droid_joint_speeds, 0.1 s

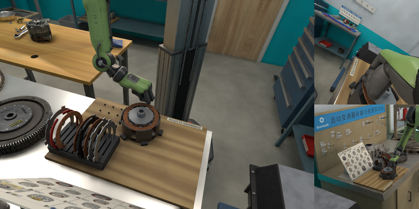R joints -62 54 80 46 34, 123 -401 107, 24 24 -94, 82 46 33, 0, tips 21 44 80, 17 48 124, 6 44 74, -10 40 66. Torso joints 896. Base. Camera 594 -754 617, -57 49 -66, 60 80 7

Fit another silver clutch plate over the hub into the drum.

[-0.04, 0.10, -0.03, 0.10, -0.01, 1.00, 0.000, 0.000, 0.000, 0.000, 0.000, 0.000, 0.000, 0.000, 0.000, 0.000, 0.000, 0.000, 0.001, 0.000, 0.000, 0.00]
